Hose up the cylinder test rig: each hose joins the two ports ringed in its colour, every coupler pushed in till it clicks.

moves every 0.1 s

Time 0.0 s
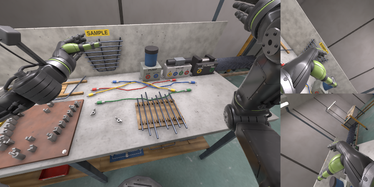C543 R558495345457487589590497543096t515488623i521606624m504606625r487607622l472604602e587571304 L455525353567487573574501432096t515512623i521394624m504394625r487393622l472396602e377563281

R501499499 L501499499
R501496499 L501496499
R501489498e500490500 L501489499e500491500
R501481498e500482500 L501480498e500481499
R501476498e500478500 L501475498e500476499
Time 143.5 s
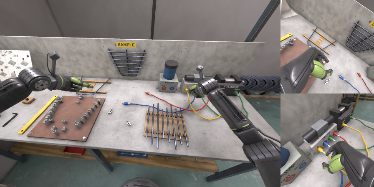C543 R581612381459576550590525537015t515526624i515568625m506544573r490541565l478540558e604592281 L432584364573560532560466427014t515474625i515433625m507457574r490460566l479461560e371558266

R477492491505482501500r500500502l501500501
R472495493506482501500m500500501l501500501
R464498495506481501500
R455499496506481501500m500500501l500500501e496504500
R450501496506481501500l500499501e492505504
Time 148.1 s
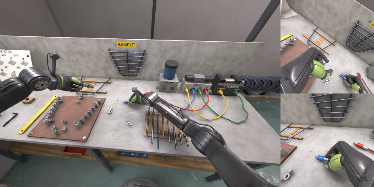C543 R483630377433574501506504600001t515534624i516557625m506544569r490540561l479539555e566599296 L432584364573560532560466427014t515474625i515433625m507457574r490460566l479461560e371558266

R508490542500503501500t500504499i500497499m500500497l500500498
R511493534499508502500t500505499i500496499m500500497r500501497l500501499
R513494518497513503500t501506498i501494498m500500497l500501499
R517494507496517504500t501505499i501495499
R521492501496518504500i501496499r499501499
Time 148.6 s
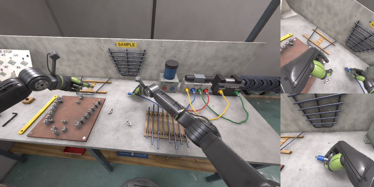C544 R489626392431571510523509597002t515534624i516557625m506544565r491541558l479540553e560593300 L432584364573560532560466427014t515474625i515433625m507457574r490460566l479461560e371558266

R532491499497516504500t500504499r499501500e519506494
R543490499497514504500m500500501e527505493
R551489499497511503500e532503492
R553489498497509502500e533502491
R555488497498507502500e534500490
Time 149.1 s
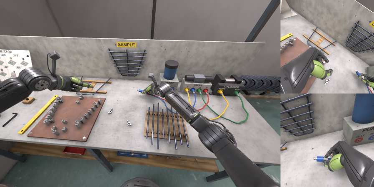C544 R511621392431568523545516588002t514534624i516557626m506544566r490542558l479541553e575596296 L432584364573560531560466427014t515474625i515433625m507457574r490460566l479461560e371558266

R555490496499506502500e533499489
R556491497499505502500e532497488
R556492496499505502500t503505499l500500501e530497487
R555492496499505502500t501504499i500495498e529495487
R554493496499504502500t500503499i500496499
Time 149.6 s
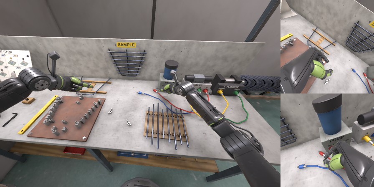C544 R540617391431567528553520583000t516538623i517553624m506544566r490542558l478541553e592595288 L432584364573560532560466427014t515474625i515433625m507457574r490460566l479461560e371558266

R553493497499504501500t499500501i499500501m500499509r500498508l501498506
R534495497i500501502
R512498498t500500501i500499501m500500507
Rt500503501i500497500
R500499499
